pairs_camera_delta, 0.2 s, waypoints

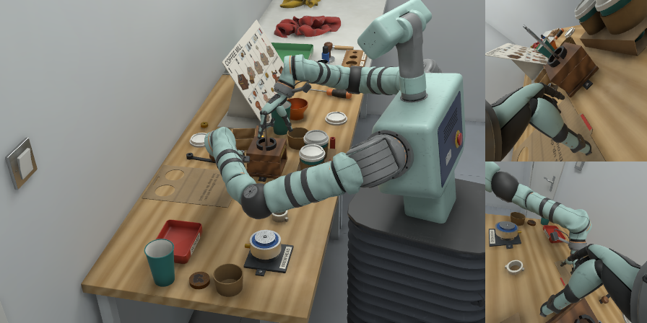R 97 -88 1948, 16 95 25, -94 22 -24, 61, tips 13 -11 103, 13 89 104, 5 36 63. L -15 42 2032, 7 84 53, -26 53 -81, 61, tips 12 10 103, 13 -89 104, 5 -37 62. Base. Camera 1182, -6 -84 -54

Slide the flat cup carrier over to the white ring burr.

R: position x=+0 y=+0 z=+0 rotation rx=+0.0 ry=+0.0 rz=+0.1 grip=+1 thumb thumb_x=+0 thumb_y=-1 thumb_z=+0 index index_x=+0 index_y=+0 index_z=+0 middle middle_x=+0 middle_y=+0 middle_z=+0 | L: position x=+0 y=+2 z=+2 grip=-8 thumb thumb_x=+0 thumb_y=-8 thumb_z=+1 index index_x=-1 index_y=+9 index_z=+0 middle middle_x=+0 middle_y=+0 middle_z=+0 | base forward=+0 left=+0 turn_left=+0.0
